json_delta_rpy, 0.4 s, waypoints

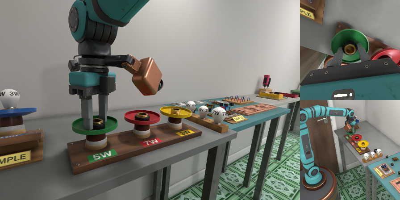R 602 169 841, 0 0 -100, 65 -76 0, 44. Camera 226 237 978, 84 -50 -21, -50 -87 5

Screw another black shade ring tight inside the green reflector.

{"arm": {"position": {"x": 0.0, "y": 0.7, "z": 1.6}, "rotation": {"roll": 0.0, "pitch": 0.0, "yaw": -13.0}, "grip": 0.49}}
